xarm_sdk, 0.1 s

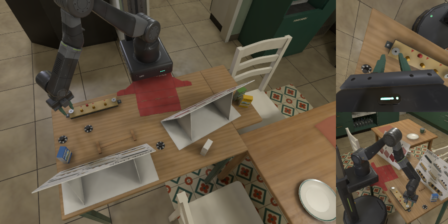R 258 -499 865, 0 0 -100, -52 85 0, 36. Base. Camera 967 -253 1770, -49 23 -84, 36 93 4
arm.set_servo_cartesian([258.4, -498.6, 865.1, -179.9, -0.3, -148.5])
arm.set_gripper_position(275)
base.move(0.0, 0.0, 0.0)

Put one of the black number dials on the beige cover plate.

arm.set_servo_cartesian([278.3, -507.7, 870.4, -179.9, -0.2, -129.5])
arm.set_gripper_position(298)
base.move(-0.1, 0.0, 0.0)
